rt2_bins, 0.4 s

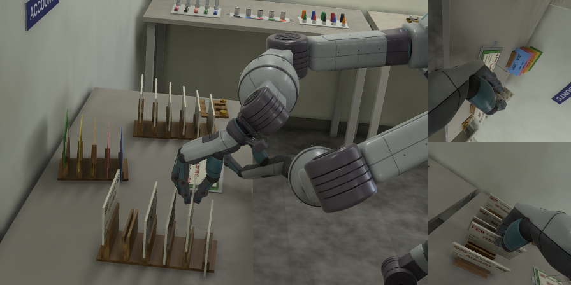R 756 346 154, 10 1 -99, 99 -1 10, 0, tips 21 49 153, 31 67 155, 9 68 154. L 672 -32 124, 65 -60 47, -61 -4 79, 22, tips 21 -36 153, 30 -79 155, 6 -80 154. Base. Camera 710 1671 907, 1 -91 -42, -100 -5 8

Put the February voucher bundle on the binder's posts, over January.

0 131 76 162 127 145 128 255 128 128 128 127 127 127 128 128 128 128 128 128 128 128 128 206 128 128 128 128 128 128 128 128 128 128 128 128
